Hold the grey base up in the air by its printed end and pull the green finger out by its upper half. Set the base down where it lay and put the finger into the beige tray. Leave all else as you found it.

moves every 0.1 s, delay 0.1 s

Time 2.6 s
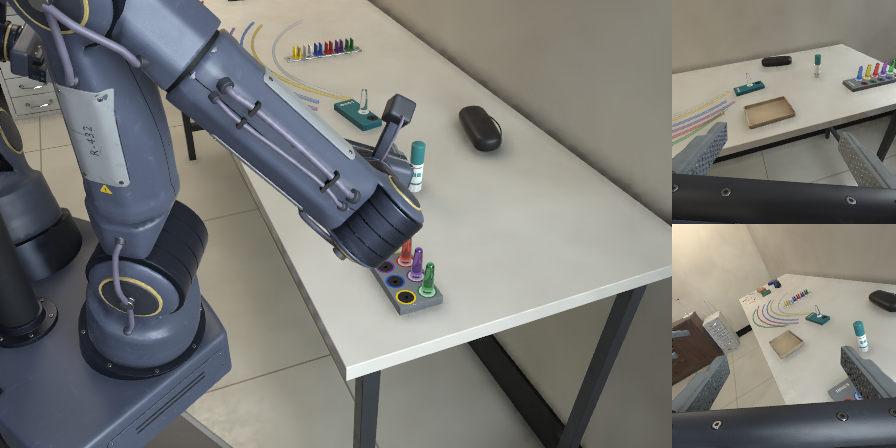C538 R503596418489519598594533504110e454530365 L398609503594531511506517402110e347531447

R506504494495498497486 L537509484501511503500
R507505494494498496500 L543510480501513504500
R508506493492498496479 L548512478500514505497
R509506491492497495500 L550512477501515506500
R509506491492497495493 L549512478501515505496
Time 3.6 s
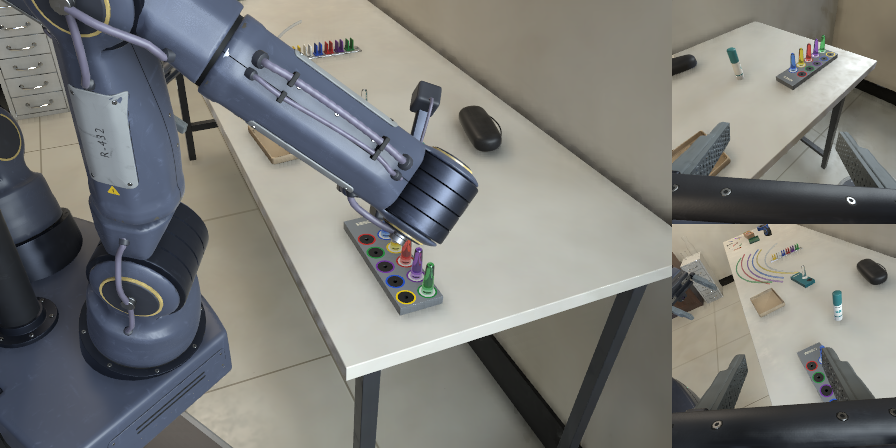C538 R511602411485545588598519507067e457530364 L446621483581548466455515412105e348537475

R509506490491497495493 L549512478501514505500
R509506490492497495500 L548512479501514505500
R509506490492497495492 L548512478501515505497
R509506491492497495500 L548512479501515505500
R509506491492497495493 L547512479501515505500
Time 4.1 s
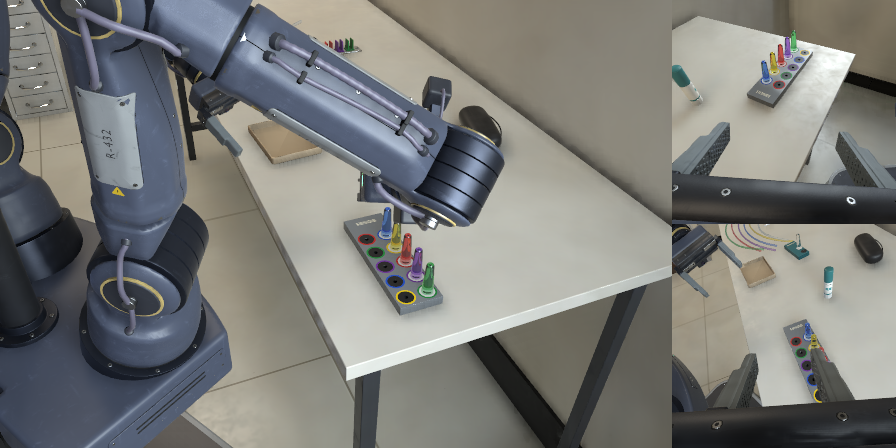C538 R517606406485559579599511510052e458530364 L473628472564555446431511429105e371546494

R508506490492497495500 L546512479501514505500
R508506490492498495494 L546513479502514505497
R508505490492498495500 L545516480502514505500
R508504491493497496495 L543519481501514505500
R506504493494497496500 L538520484501512504500
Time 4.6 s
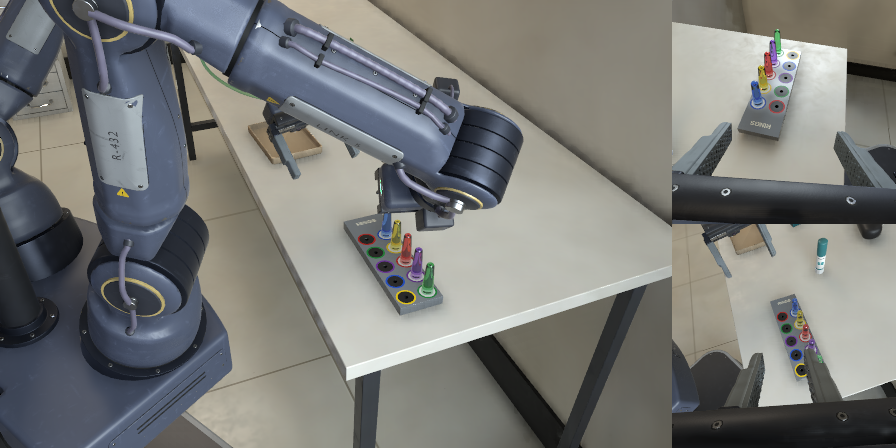C538 R522609401488571569599503514034e460531364 L498635462541562433413504450101e403558495

R505503494495498497500 L533519486501510503500
R502502496496499498500 L522513490500507502500
R501501497497499498500 L514509493500504501500
L506504498
hold
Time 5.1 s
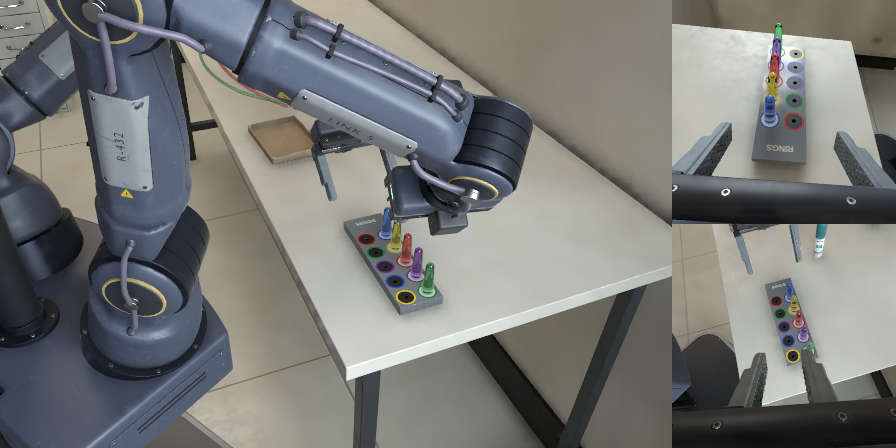C538 R525611399489577563598500517034e461531364 L512644456528564428407500464101e424573489

hold
L499499500500500500500
hold
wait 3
L498498500
R498499500
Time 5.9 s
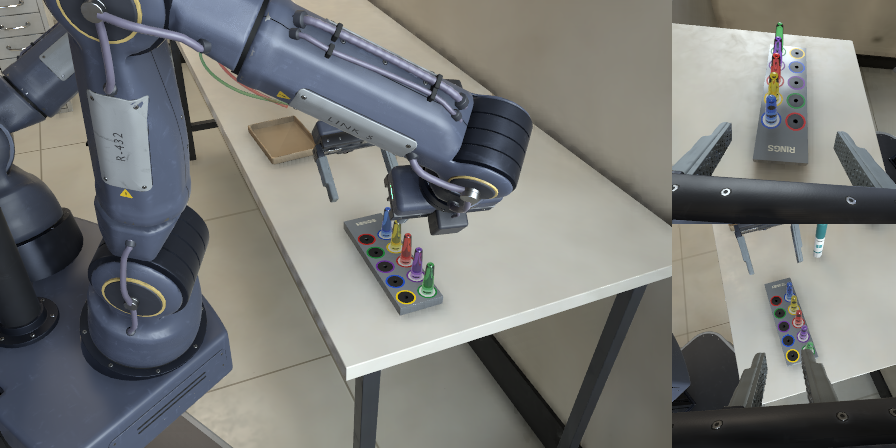C538 R525611399489577563598500517034e460531364 L512644456528564428407500463101e425573489

L498498500
hold
R498499500
hold
L499502499
L500507497
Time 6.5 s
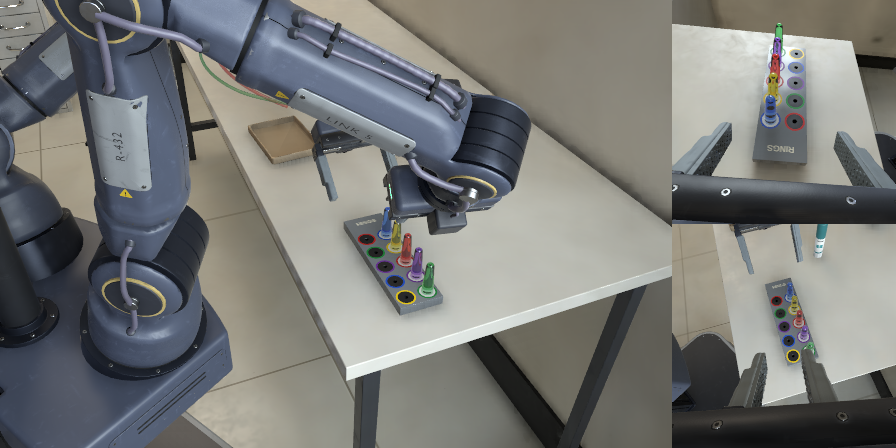C538 R524611399489577563598500517034e460531364 L512643457528564428407500463101e425573489

L501513493
L503519490
L503521490500500500497
L502517493
L500514495
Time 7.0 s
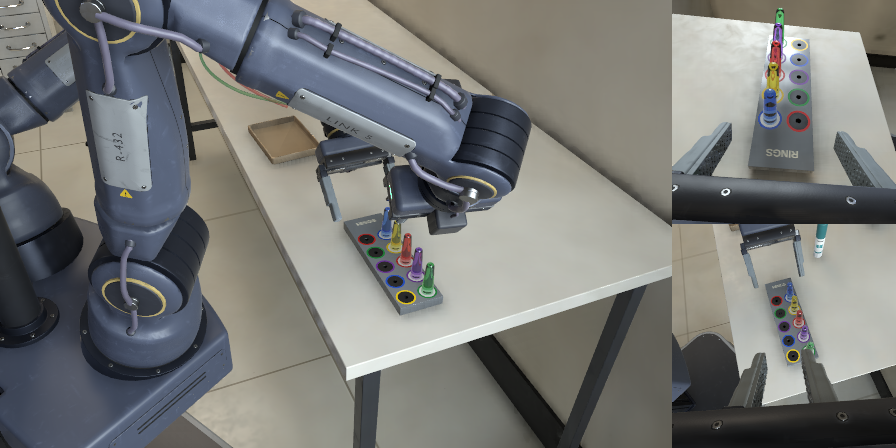C538 R524611399489577563598500517034e460531364 L514653452528564428407499463101e428578489

L500513496
L500512496500500499492
L500509497
L500507498
hold
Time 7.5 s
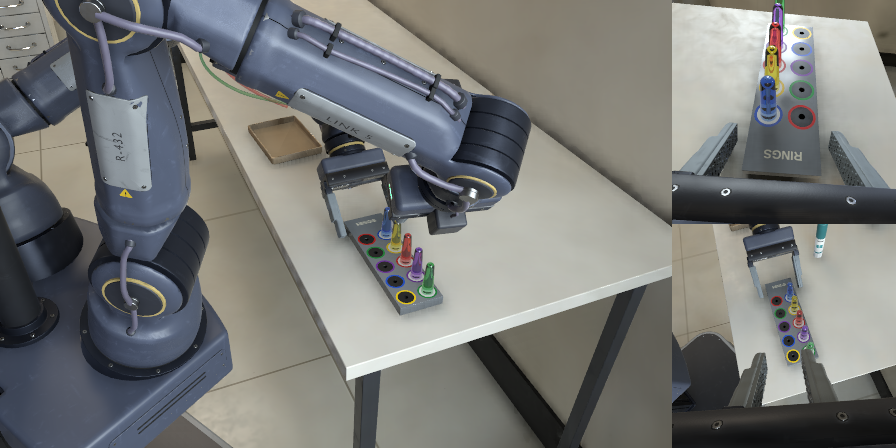C538 R524611399489577563598500517034e460531364 L514659451528564428407500463090e430582489

hold
hold
L498499500501500500460
L498499500501500500460
L499499500500500500460
hold
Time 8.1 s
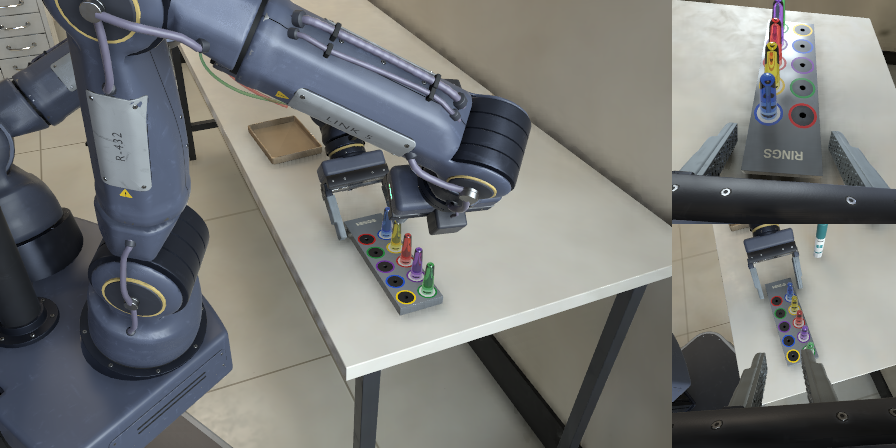C538 R524611399489577563598500517034e460531364 L514659451528564429407501463090e430581488

L499499500500500500460
L499499500500500500460
L499499500500500500490
L499499500500500500490
L499499500500500500490
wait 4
R501499503 L498493499
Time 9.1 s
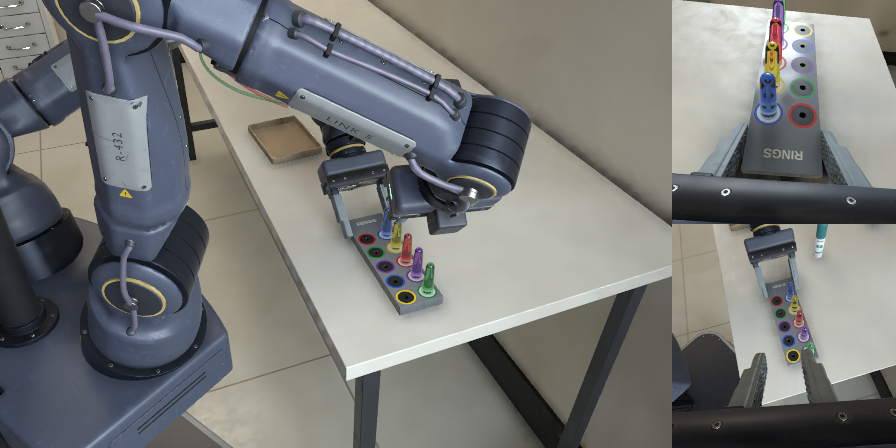C538 R524611399489577563598500517034e460531364 L514659451528564429407500463070e430582488

R503498507 L498486499
R506498512 L499476499
R509498515 L499470500
R512499519 L499465500498500499500
R512499521 L499463499
